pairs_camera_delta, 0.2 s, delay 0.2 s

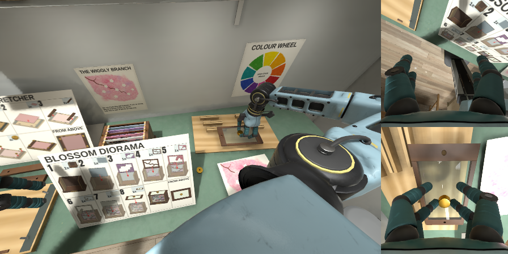R 258 23 652, 0 63 77, 8 77 -63, 42, tips 19 -29 131, 19 29 131, -19 18 130, -19 -18 130. L -344 156 231, 0 63 77, 80 -46 38, 112, tips 19 66 131, 19 -66 131, -19 -66 131, -19 66 131. Base. Head -36 51. Camera 1403, 0 -63 -77

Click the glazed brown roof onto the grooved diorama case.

R: position x=-1 y=-10 z=-11 rotation rx=-0.1 ry=-0.1 rz=+0.0 grip=-1 index index_x=+0 index_y=+0 index_z=+0 middle middle_x=+0 middle_y=-15 middle_z=-6 ring ring_x=+0 ring_y=+16 ring_z=-6 | L: position x=+0 y=+0 z=+0 rotation rx=+0.1 ry=+0.0 rz=+0.0 | base forward=+0 left=+0 turn_left=+0.0
